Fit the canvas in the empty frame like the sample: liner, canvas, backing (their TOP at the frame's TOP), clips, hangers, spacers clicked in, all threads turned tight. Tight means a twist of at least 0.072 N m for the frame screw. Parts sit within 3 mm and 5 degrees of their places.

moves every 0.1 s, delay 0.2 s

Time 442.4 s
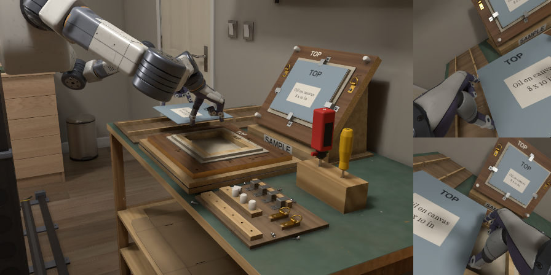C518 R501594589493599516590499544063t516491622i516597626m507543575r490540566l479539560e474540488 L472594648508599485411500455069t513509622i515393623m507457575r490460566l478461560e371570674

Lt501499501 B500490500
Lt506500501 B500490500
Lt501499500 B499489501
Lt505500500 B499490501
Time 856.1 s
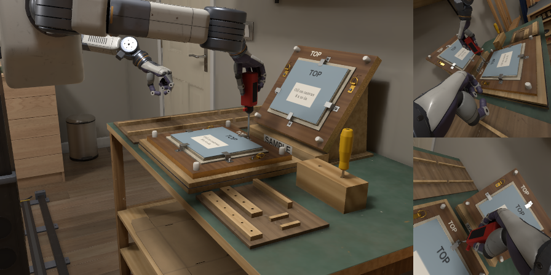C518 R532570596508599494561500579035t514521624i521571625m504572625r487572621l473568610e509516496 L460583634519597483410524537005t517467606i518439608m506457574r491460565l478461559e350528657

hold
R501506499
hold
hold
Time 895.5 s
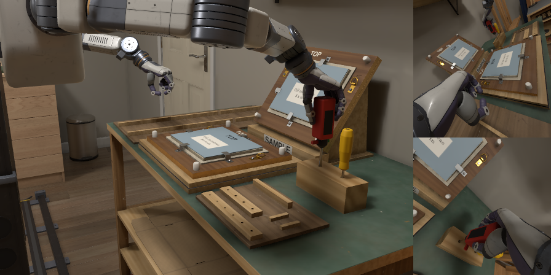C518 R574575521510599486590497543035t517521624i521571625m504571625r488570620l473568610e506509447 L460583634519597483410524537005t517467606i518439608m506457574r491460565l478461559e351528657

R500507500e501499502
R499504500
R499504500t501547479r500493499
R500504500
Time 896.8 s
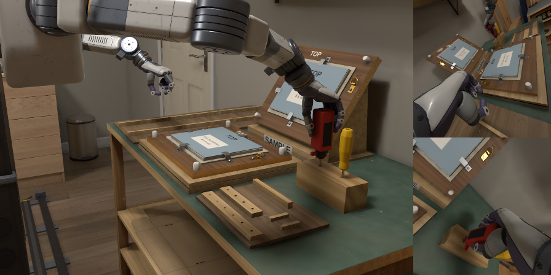C518 R574581521510599486590497543037t517519625i521572625m504572625r488571621l473568610e506511448 L460583634519597483410524537005t517467606i518439608m506457574r491460565l478461559e351528657

Rt499486499i500517500m500515500l500518499
Rt499492500i500508500m500508500
Rm500501500
Rt499502500l500501500
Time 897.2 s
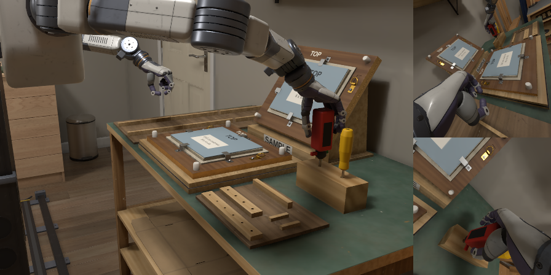C518 R574582521510599486590497543065t516506624i521587625m504586625r488585621l472586610e506511448 L460583634519597483410524537005t517467606i518439608m506457574r491460565l478461559e351528657

hold
Rt500501500
R500498500
R500489500
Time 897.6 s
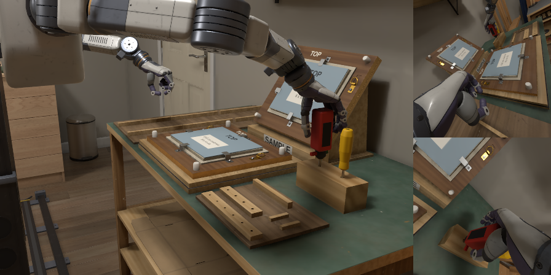C518 R574582521510599486590497543066t515506624i521588625m504587625r488588621l472590609e506511448 L460583634519597483410524537005t517467606i518439608m506457574r491460565l478461559e351528657

R500478500
R500466500
R498459500t500498500i500502500m500502500r500502500l500502499
R490461497
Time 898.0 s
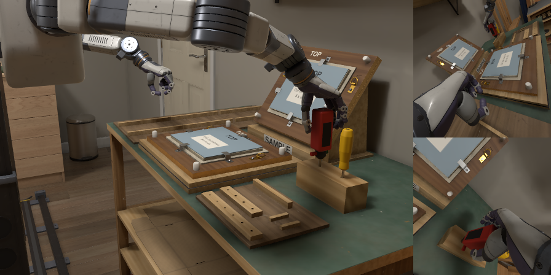C518 R574577521510599486590497543066t515506624i521588625m504587625r488588621l472590609e506510448 L460583634519597483410524537005t517467606i518439608m506457574r491460565l478461559e351528657

R479469493t500495500i500505500m500505500r500505500l500505498e493486482
R465481487l500503499e487488475
R453489483t500495500i500505500m500505500r500505500l500503499
R448494481t500495500i500505500m500505500r500505500l500504498
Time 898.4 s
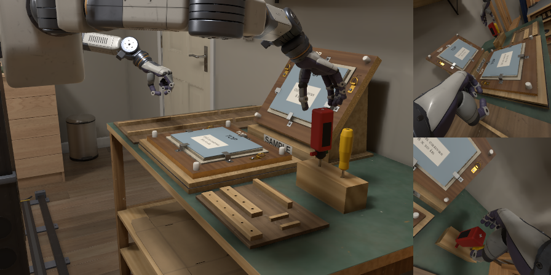C518 R570562520510599486590497543071t515504624i521590626m504590625r487591621l472592608e504504443 L460583634519597483410524537005t517467606i518439608m506457574r491460565l478461559e351528657

R448494482t500495500i500505500m500505500r500505500l500504498
R454495484t500495500i500505500m500505500r500505500l500505498
R462496487t500495500i500504500m500505500r500505500
R472497491t500497500r500503500l500502499
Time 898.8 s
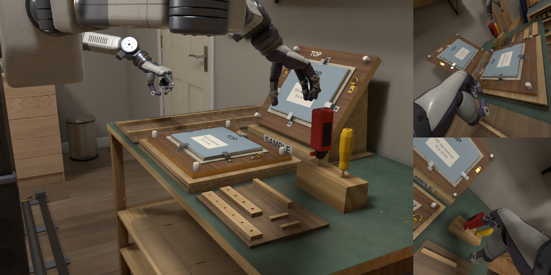C518 R550558512511598486590496543084t515497624i521597626m504596625r487597621l472597606e496503429 L460583634519597483410524537005t517467606i518439608m506457574r491460565l478461559e351528657

R481498494
R491500497
hold
R500500500
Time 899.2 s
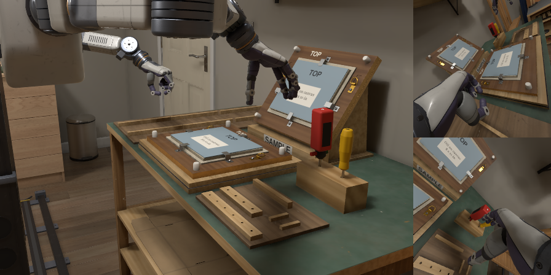C518 R537557508510598486590496543093t515492624i521601625m504601625r487601621l472600604e491503422 L460583634519597483410524537005t517467606i518439608m506457574r491460565l478461559e351528657

hold
hold
hold
hold
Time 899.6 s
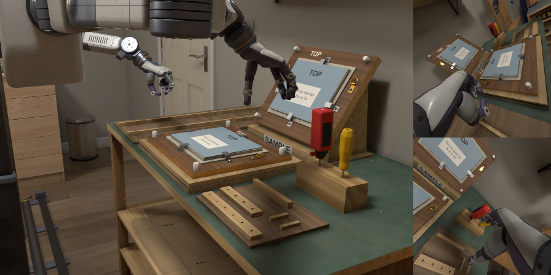C518 R536557507510599486590497543093t515493624i521601626m504601625r487601621l472601604e490503422 L460583634519597483410524537005t517467606i518439608m506457574r491460565l478461559e351528657

hold
hold
hold
hold
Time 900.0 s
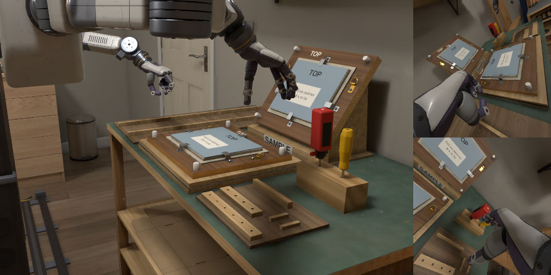C518 R536557507510599486590497543093t515493624i521601626m504601625r487601621l472601604e490503422 L460583634519597483410524537005t517467606i518439608m506457574r491460565l478461559e351528657

done
